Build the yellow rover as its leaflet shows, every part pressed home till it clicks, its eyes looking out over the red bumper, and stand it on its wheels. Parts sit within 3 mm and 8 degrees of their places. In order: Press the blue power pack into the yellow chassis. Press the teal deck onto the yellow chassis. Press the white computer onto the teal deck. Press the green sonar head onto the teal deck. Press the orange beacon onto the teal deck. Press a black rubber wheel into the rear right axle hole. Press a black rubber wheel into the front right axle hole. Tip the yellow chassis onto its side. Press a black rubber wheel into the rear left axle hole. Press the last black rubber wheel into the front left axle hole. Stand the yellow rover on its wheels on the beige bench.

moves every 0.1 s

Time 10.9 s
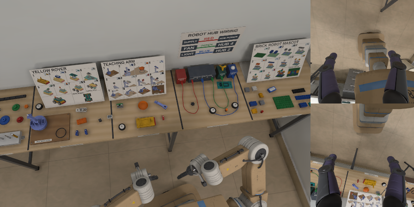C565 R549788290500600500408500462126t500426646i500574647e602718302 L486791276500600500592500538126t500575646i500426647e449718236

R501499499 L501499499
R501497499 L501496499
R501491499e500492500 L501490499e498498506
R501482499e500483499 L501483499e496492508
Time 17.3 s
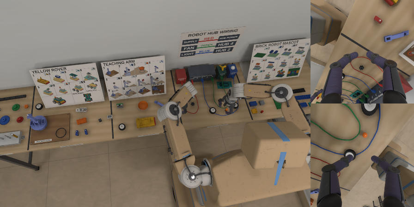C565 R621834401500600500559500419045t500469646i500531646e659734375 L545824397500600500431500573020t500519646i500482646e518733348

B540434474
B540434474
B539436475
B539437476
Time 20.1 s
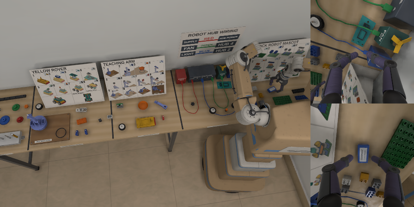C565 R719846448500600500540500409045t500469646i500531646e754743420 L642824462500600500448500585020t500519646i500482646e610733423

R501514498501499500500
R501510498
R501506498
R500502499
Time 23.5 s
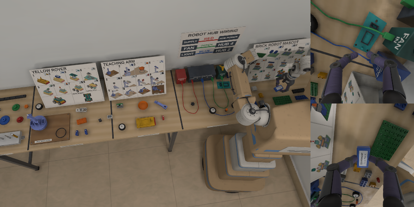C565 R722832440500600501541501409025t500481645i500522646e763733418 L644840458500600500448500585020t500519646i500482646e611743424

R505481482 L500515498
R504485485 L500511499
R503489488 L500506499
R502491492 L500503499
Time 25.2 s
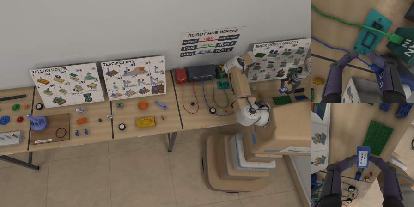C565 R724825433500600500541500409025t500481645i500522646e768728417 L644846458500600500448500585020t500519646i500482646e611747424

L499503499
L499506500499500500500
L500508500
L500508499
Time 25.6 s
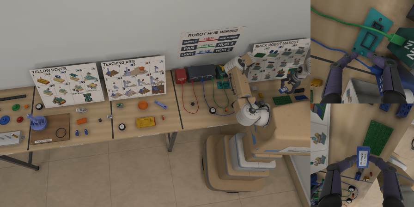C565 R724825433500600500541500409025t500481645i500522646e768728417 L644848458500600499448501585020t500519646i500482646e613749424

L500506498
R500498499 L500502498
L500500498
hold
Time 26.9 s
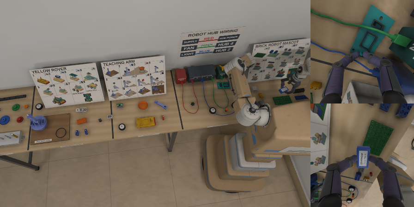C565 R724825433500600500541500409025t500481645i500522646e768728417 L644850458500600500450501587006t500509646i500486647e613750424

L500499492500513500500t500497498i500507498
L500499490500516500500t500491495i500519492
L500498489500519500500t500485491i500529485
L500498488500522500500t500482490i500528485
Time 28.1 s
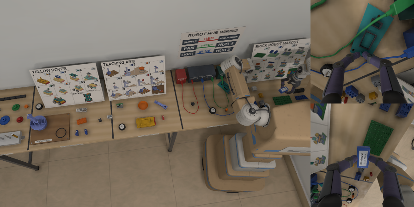C565 R724825433500600500541500409025t500481645i500522646e768727417 L642850445500600500541500591003t500508646i500489646e606745424

L499499488500524500500e497501500
L501499486500522500500e500497500
L503498484500519500500
L504498483500516500500
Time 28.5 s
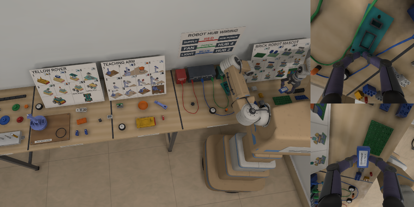C565 R724825433500600500541500409025t500481645i500522646e768727417 L642850440500600500566500575003t500508646i500489646e605744424

Ri500449465 L504499483500511500500
L503499485500507500500e499503500
L503499488500504500500e498507500
L502499489500503500500e498507500
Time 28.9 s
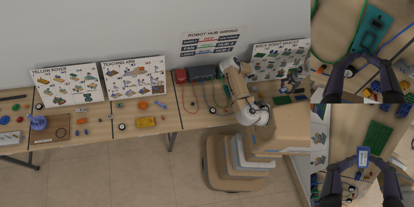C565 R724825433500600500541500409025t500481645i500522646e768728417 L644850435500600500573500568003t500508646i500489646e604744424

L501499492e499504500
L501499494500501500500e500503500
hold
hold
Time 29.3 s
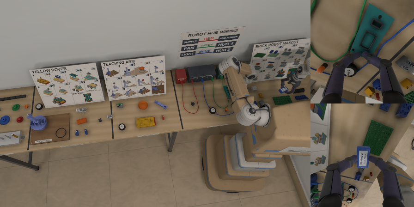C565 R724825433500600500541500409025t500481645i500522646e768727417 L644850433500600500574500567003t500508646i500489646e604745424

hold
L500498499t500496498i500506497
L500497499t500501500i500501500
L500496499t500502500i500498500
L500494498t500504500i500496500
L500488498500499500500t500512500i500489500
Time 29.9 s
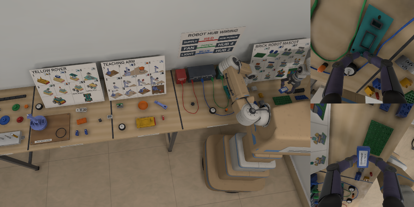C565 R724825433500600500541500409025t500481645i500522646e768727417 L644849433500600500574500567007t500511646i500487647e603745424

L499482499500496500500t500524500i500478500
L499482501500485500500t500520500i500483500
L499485502500472500500
L499491503500461500500
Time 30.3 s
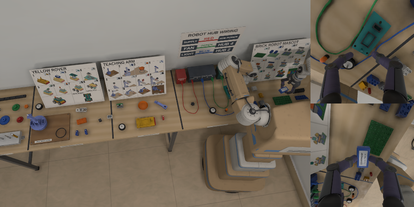C565 R724825433500600500541500409025t500481645i500522646e768727417 L644843433500600501559499581047t500532646i500469647e601741423

L499494503500455500500
L498496504500452500500
L498496504500450500500e498505500
L498496504500451500500e499503500
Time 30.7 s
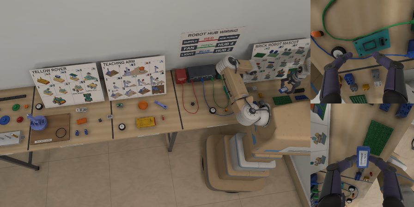C565 R724825433500600500541500409025t500481645i500522646e768727417 L643842435500600500496500600049t500533646i500468646e599744423

L498496504500450500500
L498496503500450500500
L499496503500450500500
L499496504500452500500
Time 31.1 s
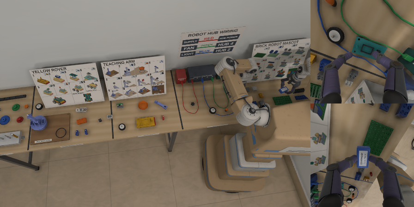C565 R724825433500600500541500409025t500481645i500522646e768728417 L642840437500600500432500573049t500533646i500468646e598746422

L499496504500454500500
L498496503500458500500e500500500
L498497502500461500500e501494500
L499497502500466500500
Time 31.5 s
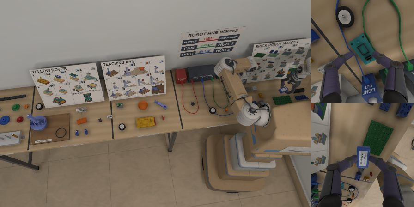C565 R724825433500600500541500409025t500481645i500522646e768727417 L641839439500600500402500521049t500533646i500468646e597746422

L500497502500471500500
L500497501500476500500
L499497501500481500500e501497500
L499498500500486500500
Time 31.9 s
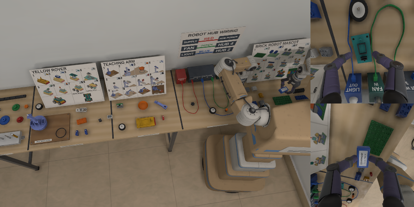C565 R724825433500600500541500409025t500481645i500522646e768727417 L641839440500600500401500485049t500533646i500468646e597746422

L500498500501491500500e503494501
L500498499501495500500
L500498499
Rt500532483i500449464
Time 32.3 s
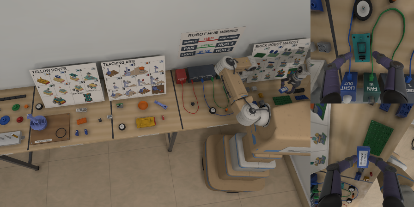C565 R724825433500600500541500409025t500481645i500522646e768727417 L641839441500600500403500476049t500533646i500468646e597744422

hold
L501500499
L501508499
L501518498499499500500
L500522498
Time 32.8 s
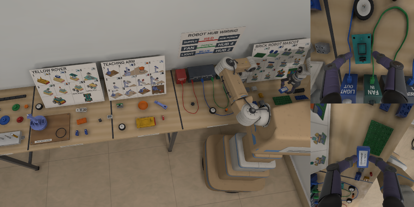C565 R724825433500600500541500409025t500481645i500522646e768727417 L641841441500600500403500476049t500533646i500468646e598747422

L500521499
L500517499
L500511498
L500506499
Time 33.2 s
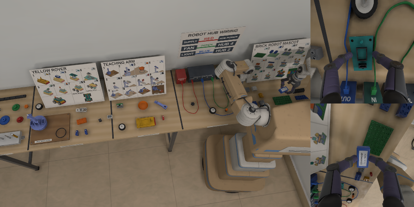C565 R724825433500600500541500409025t500481645i500522646e768727417 L641850440500600499403499475049t500533646i500468646e600752422

L500503499
hold
hold
Lt500495500i500504501
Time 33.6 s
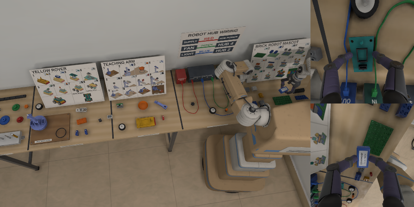C565 R724825433500600500541500409025t500481645i500522646e768727417 L641851441500600499403500475049t500533646i500468646e600753422

hold
Lt500495500
Lt500495500i500505500
Lt500495500i500506500
Lt500495500
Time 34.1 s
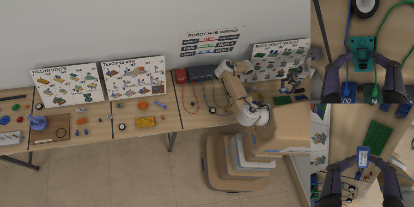C565 R724825433500600500541500409025t500481645i500522646e768727417 L642851441500600499403500475042t500528646i500469647e600753422

Lt500500499
Lt500500499
Li500507499
hold
Lt500500501
L499500498
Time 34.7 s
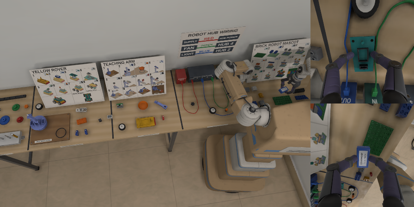C565 R724825433500600500541500409025t500481645i500522646e768727417 L642851441500600499403500475041t500529646i500472647e600753422

Lt500492498i500511497
Lt500477492i500532488
Lt500464483i500548473
Lt500461481i500552468
hold
L500500498500500500500
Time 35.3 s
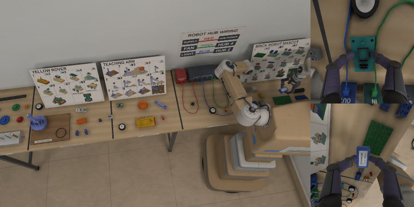C565 R724825433500600500541500409025t500481645i500522646e768727417 L642851441500600500403500475041t500529646i500472647e600753422

hold
hold
R492500496500504500500 L500489498
R484501493500509500500 L500478498
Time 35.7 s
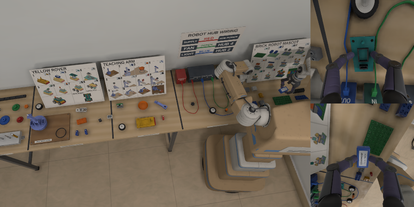C565 R723825432500600500539500408025t500481645i500522646e767728417 L642850440500600499403500475041t500529646i500472647e599752422

R476503491499513500500 L500466499
R472504490499515500500 L499461499e497472500
R472503490499515500500 L500460499e499467500
R475503490500514500500 L500463499e500468499
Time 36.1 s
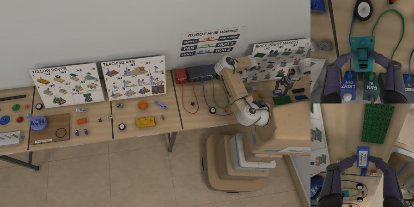C565 R712827429500600498520498402025t500481645i500522646e758731418 L641835441501600500403501475041t500529646i500472647e597741422

R479503492500512500500 L501469499e500475498
R482502493500509501500 L501474500e502479498
R488502494500507501500 L501482499e502483498
R492500496500505500500 L501485499e504487499
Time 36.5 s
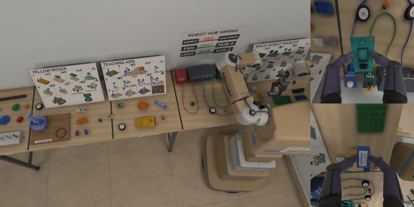C565 R704828427500600498506498400025t500481645i500522646e752733419 L641825441500600500403500475041t500529646i500472647e597732421

R496500497 Le502493499
hold
hold
hold
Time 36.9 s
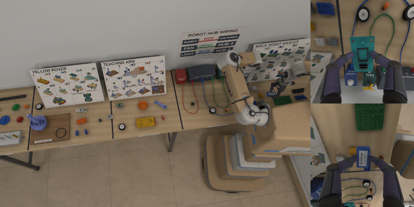C565 R703828426500600498504498400025t500481645i500522646e750734419 L641823441500600499403500475041t500529646i500472647e597730421

L501498499
hold
hold
L501498499
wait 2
Rt500532484i500449463 L501499499 B499501500
B496505500
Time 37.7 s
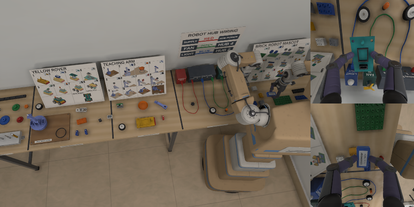C565 R703828426500600498504498400025t500481645i500522646e750734419 L641823441500600499403500475041t500529646i500472647e597730421

B492511501
B488517501
B483522502
Rt500534482i500451465 B479527502
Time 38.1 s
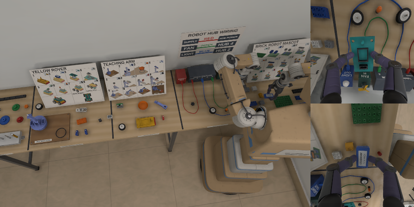C565 R696828422500600498504498400025t500480646i500521645e743734414 L635823436500600499403500475041t500529646i500472647e591730416

B474533502
B471538503
B468542503
B465546503
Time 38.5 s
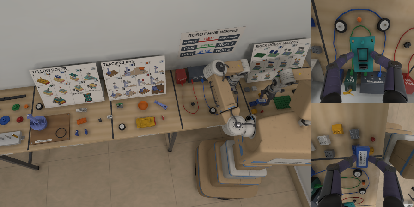C565 R680829411500600498505498400025t500480646i500521645e727734404 L619823425500600499403500474041t500529646i500472647e575730404

B463548504
B461551504
B460553504
B459555504
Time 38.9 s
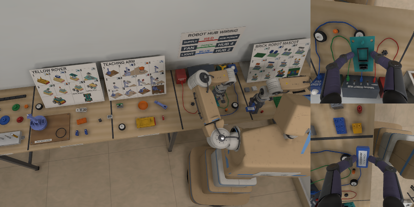C565 R659828396500600498506498400025t500480646i500521645e706734389 L597823409500600499404500473041t500529646i500472647e553730388

B458555504
B459553504
B460552504
B462550504
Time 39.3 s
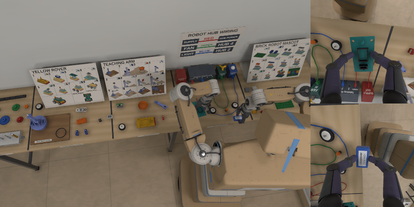C565 R635828379500600498507498400025t500480646i500521645e682734373 L573823392500600499404500472041t500529646i500472647e530730370

B464547504
B466545503
B469541503
B472536503
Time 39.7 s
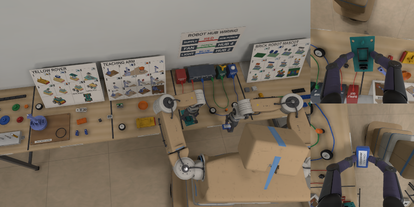C565 R618828367500600498508498400025t500480646i500521645e663734360 L556823379500600499404500471041t500529646i500472647e511730355

B475532503
B480527502
B485521501
B489515501
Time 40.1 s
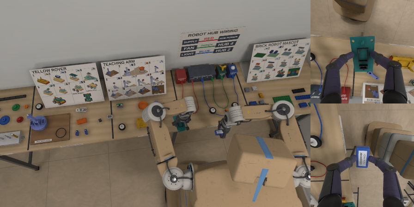C565 R604828356500600498509498400025t500480646i500521645e651734351 L542823368500600499404500471041t500529646i500472647e499730346

B493509501
hold
B501506500
B505513501
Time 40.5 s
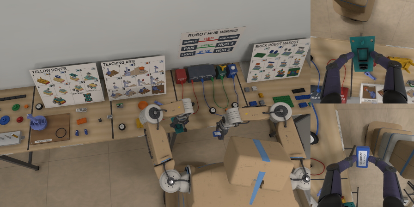C565 R601829355500600498509498400025t500480646i500521645e648734350 L539823366500600499404500470041t500529646i500472647e496730344

B507523501
B509531502
B512539503
B514547503
